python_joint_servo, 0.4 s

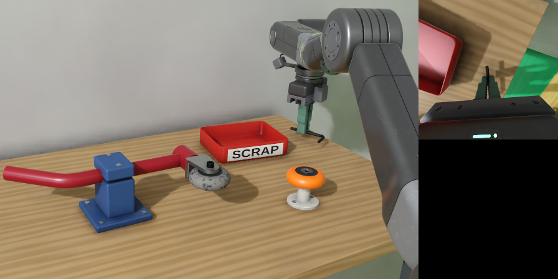R joints 16 66 26 0 88 -42, 748 -269 32, 1 0 -100, 44 -90 1, 6. Torso joints 380. Base. Camera -215 488 476, 82 -43 -37, -45 -89 4
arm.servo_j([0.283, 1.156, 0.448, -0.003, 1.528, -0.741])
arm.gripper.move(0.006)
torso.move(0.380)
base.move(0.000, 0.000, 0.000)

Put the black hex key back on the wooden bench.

arm.servo_j([0.286, 1.192, 0.428, -0.002, 1.521, -0.743])
arm.gripper.move(0.000)
